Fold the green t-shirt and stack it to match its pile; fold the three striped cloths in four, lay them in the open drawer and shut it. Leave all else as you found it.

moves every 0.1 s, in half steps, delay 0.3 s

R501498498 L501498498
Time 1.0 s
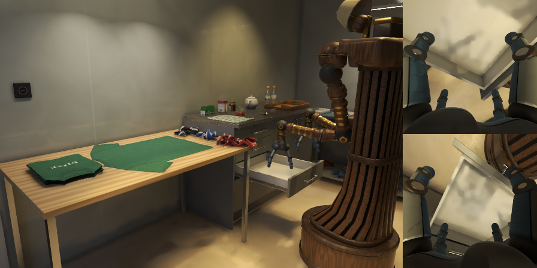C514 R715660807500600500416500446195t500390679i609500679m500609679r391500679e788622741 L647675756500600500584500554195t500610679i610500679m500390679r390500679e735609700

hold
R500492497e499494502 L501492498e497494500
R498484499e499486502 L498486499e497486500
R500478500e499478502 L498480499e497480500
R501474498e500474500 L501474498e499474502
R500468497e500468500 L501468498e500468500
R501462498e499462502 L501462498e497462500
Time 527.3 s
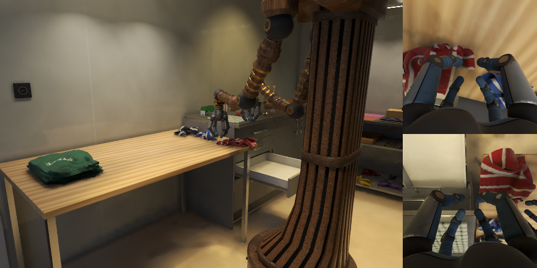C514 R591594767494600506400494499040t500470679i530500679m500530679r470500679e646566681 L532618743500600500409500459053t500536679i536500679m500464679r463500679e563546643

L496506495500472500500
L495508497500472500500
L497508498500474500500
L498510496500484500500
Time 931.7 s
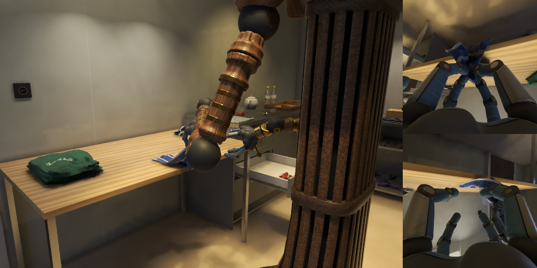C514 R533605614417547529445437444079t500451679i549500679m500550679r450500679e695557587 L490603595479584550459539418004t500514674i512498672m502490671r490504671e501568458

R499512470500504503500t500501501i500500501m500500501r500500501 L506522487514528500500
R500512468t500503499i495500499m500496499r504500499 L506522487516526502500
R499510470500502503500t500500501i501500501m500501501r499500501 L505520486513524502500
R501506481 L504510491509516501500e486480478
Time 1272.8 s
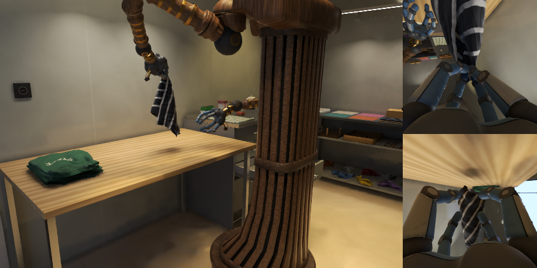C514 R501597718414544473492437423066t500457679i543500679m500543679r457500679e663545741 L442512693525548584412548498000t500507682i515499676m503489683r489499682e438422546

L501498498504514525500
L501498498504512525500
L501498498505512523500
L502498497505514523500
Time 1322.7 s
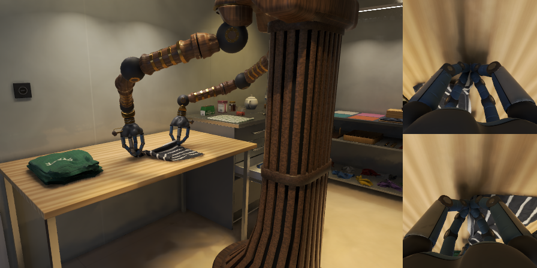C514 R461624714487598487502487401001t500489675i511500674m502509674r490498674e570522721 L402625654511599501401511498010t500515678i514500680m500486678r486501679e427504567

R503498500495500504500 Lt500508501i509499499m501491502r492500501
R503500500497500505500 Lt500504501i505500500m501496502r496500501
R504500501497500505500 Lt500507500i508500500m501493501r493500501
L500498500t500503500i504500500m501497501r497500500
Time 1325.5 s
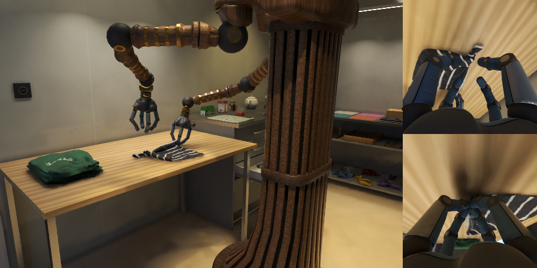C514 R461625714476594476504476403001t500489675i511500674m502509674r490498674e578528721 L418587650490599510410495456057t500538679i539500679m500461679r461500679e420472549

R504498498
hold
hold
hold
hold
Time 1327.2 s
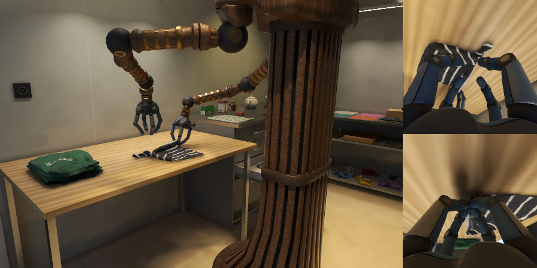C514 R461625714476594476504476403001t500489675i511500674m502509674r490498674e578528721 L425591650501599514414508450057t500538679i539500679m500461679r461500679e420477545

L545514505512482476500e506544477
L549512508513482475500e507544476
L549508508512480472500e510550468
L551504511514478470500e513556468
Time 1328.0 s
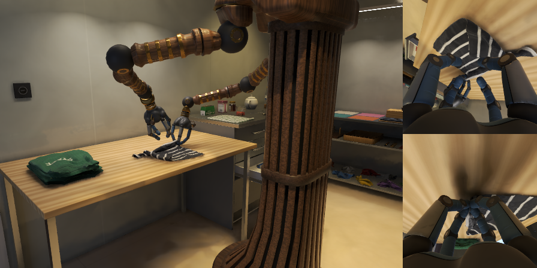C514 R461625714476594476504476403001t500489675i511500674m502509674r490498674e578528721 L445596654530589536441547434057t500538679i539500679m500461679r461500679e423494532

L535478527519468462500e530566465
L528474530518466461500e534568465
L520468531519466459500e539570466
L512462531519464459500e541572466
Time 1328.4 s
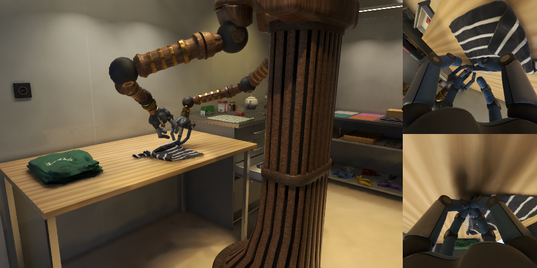C514 R461625714476594476504476403001t500489675i511500674m502509674r490498674e578528721 L454594659541575552468565431057t500538679i539500679m500461679r461500679e428506523

L504458530519462459500e546572466
L495454528520462458500e551572470
L483452527521460456500e555574475
L474448530522458455500e557574482
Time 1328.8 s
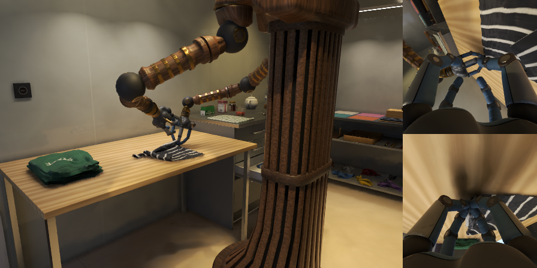C514 R461625714476594476504476403001t500489675i511500674m502509674r490498674e578528721 L458585668543550575514578440057t500538679i539500679m500461679r461500679e436520515

L466438545526458457500e550568501
L462434561527460462500e533556526
L461442568524462470500e518544540
L462456564517464473500e514538546
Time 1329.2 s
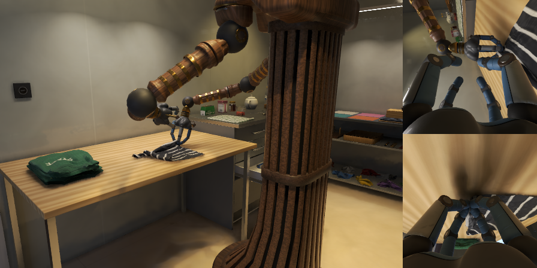C514 R461625714476594476504476403001t500489675i511500674m502509674r490498674e578528721 L453574674532527591551576459057t500538679i539500679m500461679r461500679e447534508

L461472555510464473500e515536548
L462488547505462472500e515536548
L468506541499464470500e516536546
L475528536492466467500e517534549
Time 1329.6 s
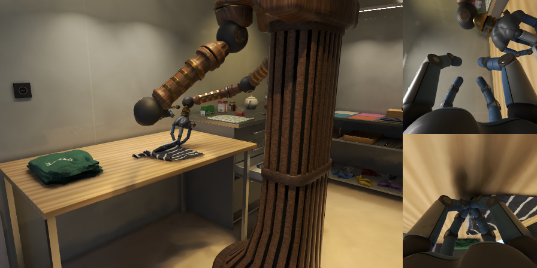C514 R461625714476594476504476403001t500489675i511500674m502509674r490498674e578528721 L441561690505506600579561493057t500538679i539500679m500461679r461500679e451543515

L486544530486470468500e518530547
L498554523482472470500e519528546
L506552516478476469500e513520544
L509530509476480471500e499506539
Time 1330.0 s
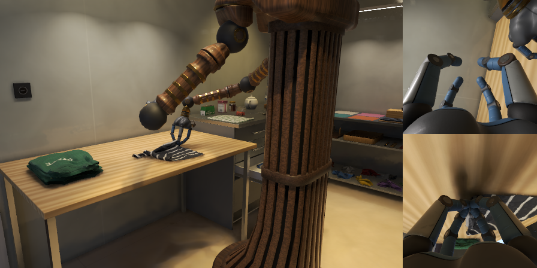C514 R461625714476594476504476403001t500489675i511500674m502509674r490498674e578528721 L433565698481510598591540514057t500538679i539500679m500461679r461500679e454549524

L507498500480482476500e484492533
L506478495481486479500e474480530
L511470491479488481500e472476529
L521472488479490481500e474476530
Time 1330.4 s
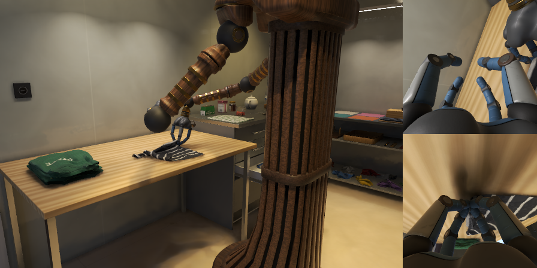C514 R461625714476594476504476403001t500489675i511500674m502509674r490498674e578528721 L433574701469531590595521525057t500538679i539500679m500461679r461500679e457554532

L529476486480494483500e476478530
L538486485477496484500e480482532
L546508486473498483500e485488541
L557536489469500485500e494496550
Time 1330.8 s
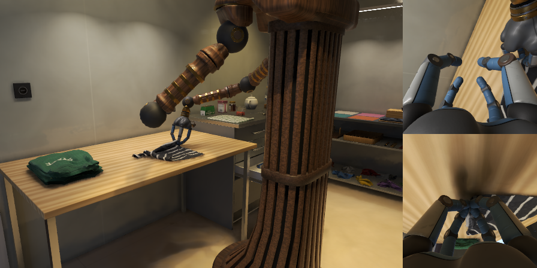C514 R461625714476594476504476403001t500489675i511500674m502509674r490498674e578528721 L436570698468549581595510531057t500538679i539500679m500461679r461500679e452550537

L566558490465504487500e503502554
L571566487464506489500e508506555
L573562480464506489500e511508554
L572556478465506490500e512508553
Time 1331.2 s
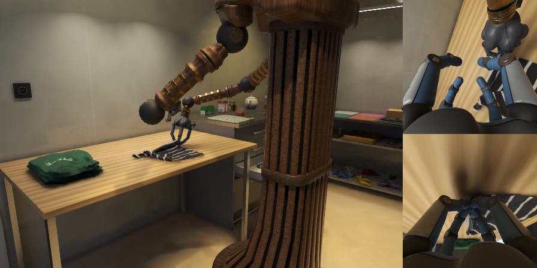C514 R461625714476594476504476403001t500489675i511500674m502509674r490498674e578528721 L445573695474566570595506530057t500538679i539500679m500461679r461500679e449548545

L570548474465508490500e511506550
L566542469467510491500e512506545
L562536468469510492500e512504543
L559530468471510492500e513504541
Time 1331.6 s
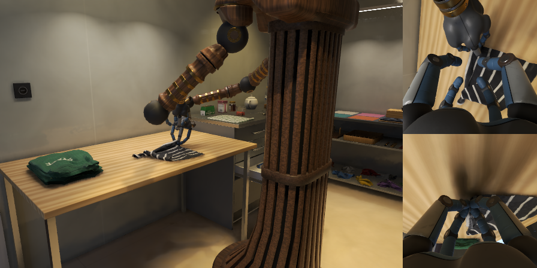C514 R461625714476594476504476403001t500489675i511500674m502509674r490498674e578528721 L463589690484586548597505523057t500538679i539500679m500461679r461500679e452550555

L555524468473510493500e513504536
L549520469475508494500e515504535
L545516471476508495500e512504531
L540514472480510498500e512502528
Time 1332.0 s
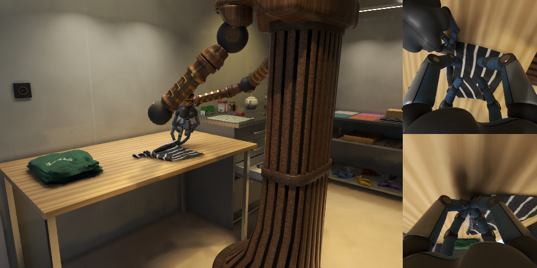C514 R461625714476594476504476403001t500489675i511500674m502509674r490498674e578528721 L477598682493596528599503514057t500538679i539500679m500461679r461500679e455552563

L536510474482508497500e510502524
L529506476483506496500e509502521
L527504480485506497500
L520504482490506497500
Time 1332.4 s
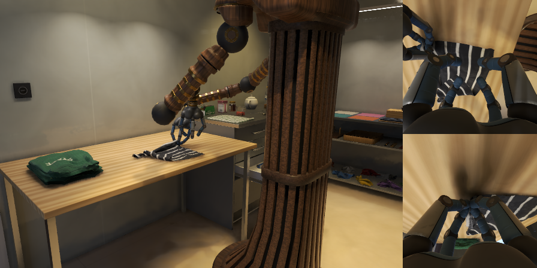C514 R461625714476594475504476403001t500489675i511500674m502509674r490498674e578528721 L487601676497599512600502507057t500538679i539500679m500461679r461500679e458553569

L516504484491504499500
L513502489494502498500
L507500493496502499500
hold
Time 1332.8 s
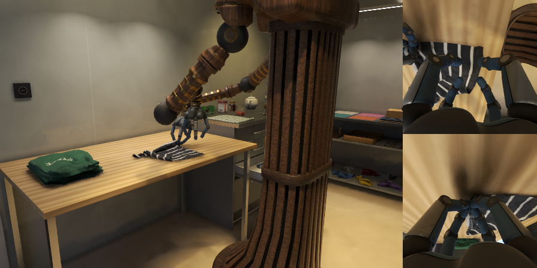C514 R461625714476594475504476403001t500489675i511500674m502509674r490498674e578528721 L492603671500600502600500502057t500538679i539500679m500461679r461500679e460554572

hold
hold
hold
hold
L500498497
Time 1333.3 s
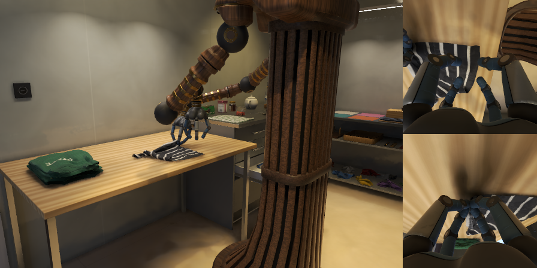C514 R461625714476594475504476403001t500489675i511500674m502509674r490498674e578528721 L493603670500600500600500501057t500538679i539500679m500461679r461500679e460553574

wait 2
L501516498e490492500
L503534500e483486500
L503540500e491492499
L503538500502500501500i499500500e502504497
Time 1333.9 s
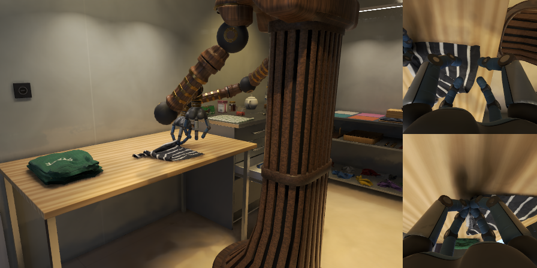C514 R461625714476594475504476403001t500489675i511500674m502509674r490498674e578528721 L493603670500600500600500501057t500538679i539500679m500461679r461500679e460553574

L503538500m500501500r501500500e509510494
L503538500e511510495
L504538498e510508497
L506540499e510510497
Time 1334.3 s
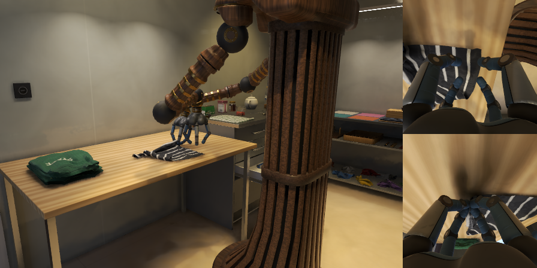C514 R461625714476594475504476403001t500489675i511500674m502509674r490498674e578528721 L493612670500600500600500501057t500538679i539500679m500461679r461500679e458552573

L503538500e508510499
L503536500e508508499
L501528498
L503518500
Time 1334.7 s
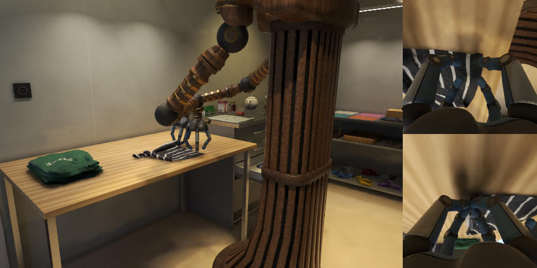C514 R461625714476594476504476403001t500489675i511500674m502509674r490498674e578528721 L494622671500600500600500501057t500538679i538500679m500462679r462500679e461555572

L501514498
L501512498
L501506498
hold
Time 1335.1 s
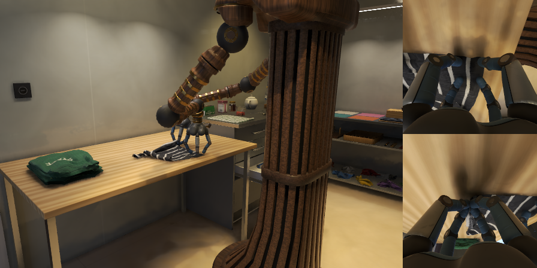C514 R461625714476594476504476403001t500489675i511500674m502509674r490498674e578528721 L494627671500600500600500501057t500538679i538500679m500462679r462500679e463556571

hold
L501504498
L501506498
L501506498
R501498498
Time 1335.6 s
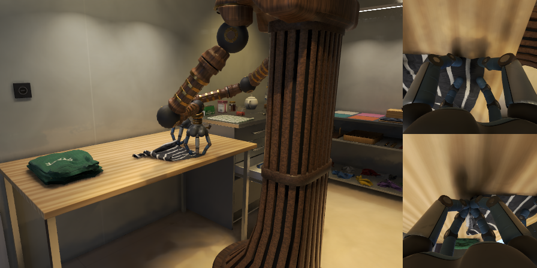C514 R461625714476594475504476403001t500489675i511500674m502509674r490498674e578528721 L494629671500600500600500501057t500538679i538500679m500462679r462500679e463557571

Lr499500501
Li501500501
Lt500498500i499500501m500502500r501500501
Lt500492500i493500500m500508500r507500500
Lt500495499i493500498m500507498r507500498
Lt500483492i475500488m500525488r525500488
Lt500473485i461500477m500539476r538500477
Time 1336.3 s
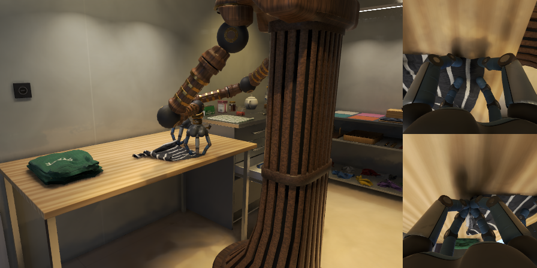C514 R462625714476594475504476403001t500489675i511500674m502509674r490498674e578528721 L494629671500600500600500501056t500538679i538500678m500462679r463500678e463557571

Lt500472484i462500475m500538475r538500475
Lt500483490i477500485m500523485r523500485
Lt500487493i481500488m501519488r514499492
Lm501520488
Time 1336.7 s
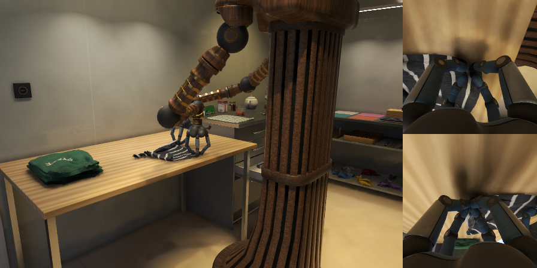C514 R461625714476594475504476403001t500489675i511500674m502509674r490498674e578528721 L494630671500600500600500501015t500520671i514500669m500485669r485500669e464557571

Lt500486492i480500487m501521486r515498491
Lt500485491i478500485m501522485r516498489
Lt500484490m501523484r517498488
Lt500483490i477500484m501524483r517498488
Lt500483489i477500483
Lt500482488i476500482m501525481r518498487
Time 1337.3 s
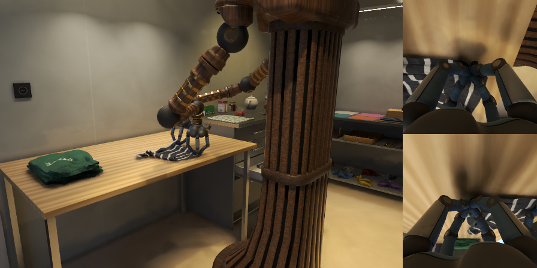C514 R462625714476594475504476403001t500489675i511500674m502509674r490498674e578528721 L494630671500600500600500501005t500515671i510500669m499489669r495502666e463557571

Lt500482488i475501482m501526481
hold
Li475501481r519498485
Lt500481487i475501480m501527479
Li474501480r520498485
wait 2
Lt500480487m501528479
R501496498
R500484497505502493500 L498486496497500505500r520498484
R497470493512502484500e456460503 L496470495492502511500t500480486i473501479m501529478r521498484
R495460487513500478500e440448502 L496462495491502513500r521498483
R495460487513500478500 L495460494490502515500t500479485
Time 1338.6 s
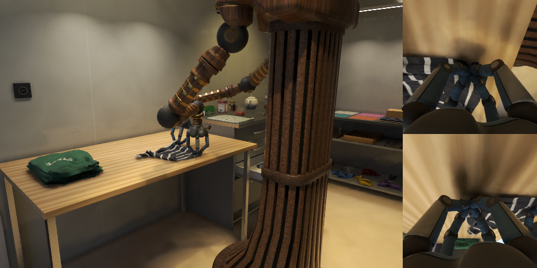C514 R462625714477594476504476403001t500489675i511500674m502509674r490498674e578528721 L494630671499600500600501501005t500514674i509499671m499489672r496502668e464557571

R498458486507504483500 L489458487492506511500m501529477e481474526
R499452487497510493500 L487456481495510507500e475472507
R504452488492512497500 L482456477498512503500e473476496
R504454488491512499500 L483456478496514502500e465466497
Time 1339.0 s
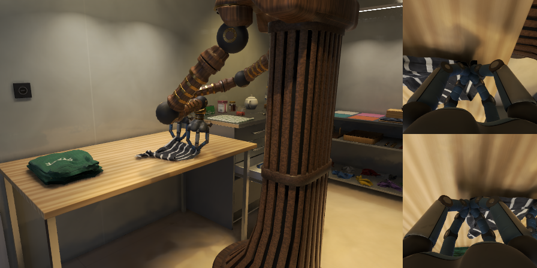C514 R461617712491598485500485401001t500489675i511500674m502509674r490498674e569519722 L492622670489599493599511499005t500514674i509499671m499489672r495502668e461554577

R501454488491514499500 L483454478496514502500e453450504
R501454488491514499500 L482456477498514503500e448440505
R502456487491512499500 L482456477498512503500e449434506
R504454488491512499500 L483454478496512502500e451430507
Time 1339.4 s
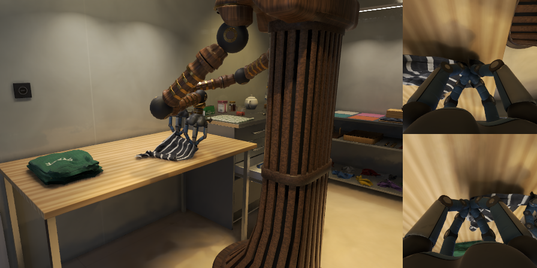C514 R461606710491598481490480402001t500489675i511500674m501509674r490498674e569515724 L488612665485599492598514488005t500514674i509499671m499489672r495502668e455547577

R504452488491512499500 L483454478496514502500e454428506
R504454488490512500500 L483456478498514503500e457426506
R512456486490518500500 L481456474498518503500e457422502
R523458485490526500500 L480458473496524502500e463432493
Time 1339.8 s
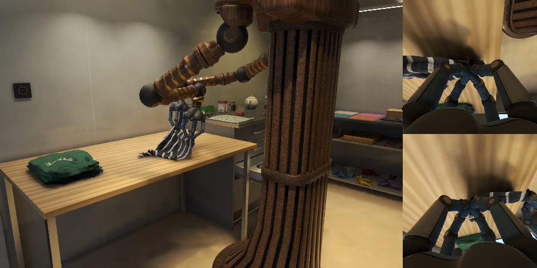C514 R461596707490597476480474405001t500489675i511500674m501509674r490498674e572512726 L484602660482598492596516478005t500514674i509499671m499489672r495502668e443533577

R527458482489528502500 L481458474496528502500e472450485
R530460482489528502500 L481460474498530503500e476458478
R530460482489528502500 L480460473498528503500e476458475
R528458481489528502500 L479460475498528503500e477456474
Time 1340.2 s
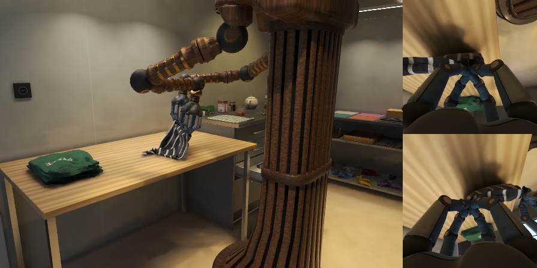C514 R464587704485595471465468412001t500489675i511500674m501509674r490498674e578511730 L479592655478597494591518462005t500514674i509499671m499489672r495502668e434517576

R527458482488528499500 L479460475498528503500r522498483e478456472
R527458482488528499500 L480460473498530503500e481456472
R528460481489528502500 L480460473499530504500e482456467
R530460482489528502500 L479460475499528504500e483456466
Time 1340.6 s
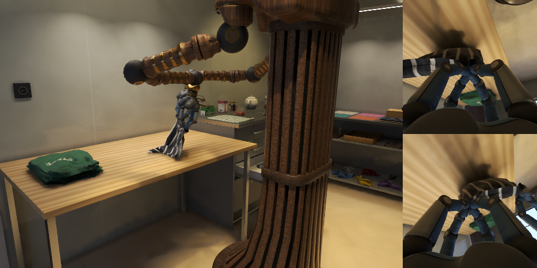C514 R470578700477592468447461425001t500489675i511501674m500510674r490498674e589512733 L475584650475597499579520442005t500514674i509499671m499489672r495502668e428507570

R534468480490528503500 L484468481499528504500e487460474
R536480477494530505500 L489478492499530504500e489466480
R537486475497530505500 L490484497499530504500e492470484
R537486475497530505500 L490484497499528504500e491470481
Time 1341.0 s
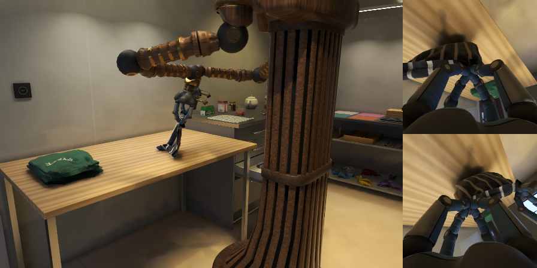C514 R476569697469589467433455442001t500489675i510501674m500510674r490498674e600513735 L470575644472596504564522426005t500514674i509499671m499489672r496502668e424497562

R537484475495528504500 L491484496502530504500
R539484473494528505500 L491484496502530504500e496490470
R539486473497530505500 L491486496501530506500e496496470
R537484472497530505500 L490486497501530506500e496482475
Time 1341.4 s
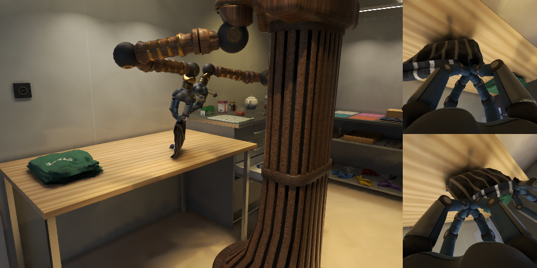C514 R484565692458587473423450460001t500489675i510501674m500510674r490498674e613518734 L467571644471595511544523413005t500514674i509499671m499489672r496502668e422490558

R536484474497530505500 L488484496502530504500e494472467
R537486475497530505500 L491484496502530504500e496472468
R537484475497530505500 L491484496502530504500e498472469
R536484474497530505500 L491484496502528504500e500472473
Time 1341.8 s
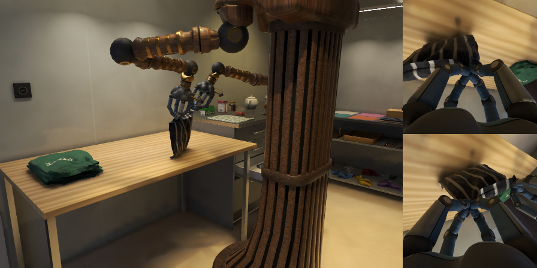C514 R492562686449584481418446480001t500489675i510501674m499510674r490497674e624524731 L464568644471594519521525406005t500514674i509499671m499489672r496502668e421486551

R524490483498520503500 L494488498502518504500e498480482
R510496493 L498494499502508501500i472501478
hold
L500500500
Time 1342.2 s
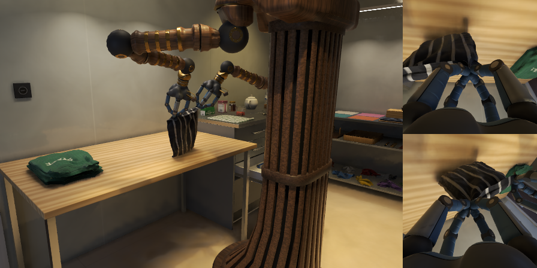C514 R499559681442581491419442500001t500489675i510502674m499510674r490497673e631531726 L462565643473593526499527404005t500514674i509499671m499489672r496502668e420479544

hold
hold
hold
hold
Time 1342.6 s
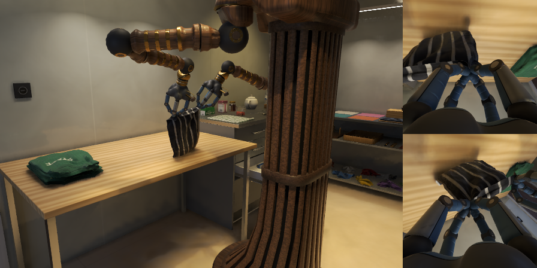C514 R500559681442581492418442501001t500489675i510502674m499510674r490497673e632532726 L462565644473593527498527404005t500514674i509499671m499489672r495502668e420478543

hold
hold
hold
hold
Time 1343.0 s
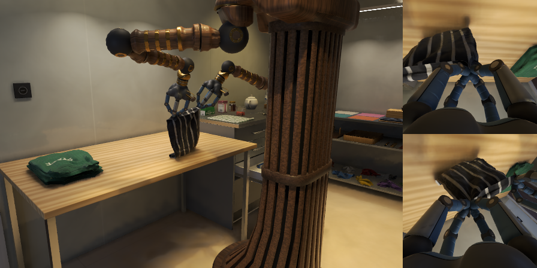C514 R500559681442581492418442501001t500489675i510502674m499510674r490497673e632532726 L462565643473592527498527404005t500514674i509499671m499489672r495502668e420478543

hold
hold
hold
hold
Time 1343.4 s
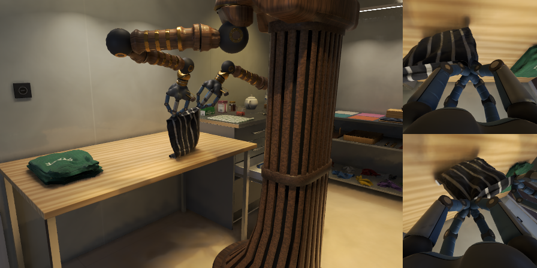C514 R500559681442581492418442501001t500489675i510502674m499510674r490497673e632532726 L462565644473593527498527404005t500514674i509499671m499489672r495502668e420478543

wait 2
B493503500
B482507500
B469511501
B458515502
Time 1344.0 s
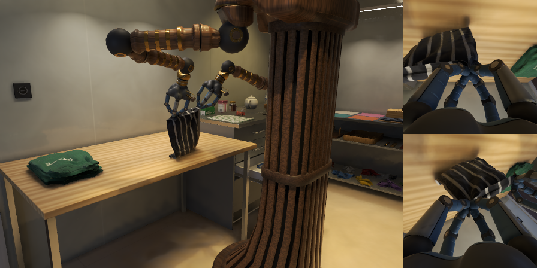C514 R500559681442581492418442501001t500489675i510502674m499510674r490497673e632532726 L462565644473592527498527404005t500514674i509499671m499489672r495502668e420478543

R505494489502502501500 B450518502
B445520501
B443520501
R496502502 B444520501
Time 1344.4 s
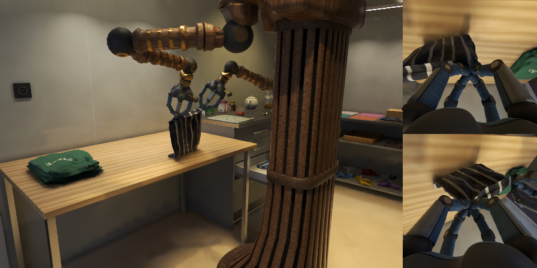C514 R505559670442581491418442501001t500489675i510502674m499510674r490497673e637532714 L467565632473593526498527404005t500514674i509499671m499489672r495502668e426478530

R498502503 B448519502
B454517502
B461514501
B471510500
